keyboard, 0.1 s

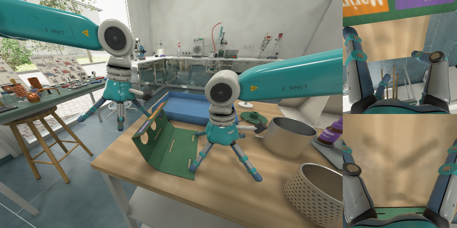R 151 288 241, 17 99 -5, -87 12 -48, 126, tips 0 -105 99, 104 0 100, 0 105 99, -105 0 99. L -158 194 294, -18 98 -8, 40 -1 -92, 66, tips 0 40 120, 95 0 110, 0 -40 120, -95 0 109. Base. Head 13 30. Camera 288, 0 50 87, 100 0 0

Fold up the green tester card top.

L> x1
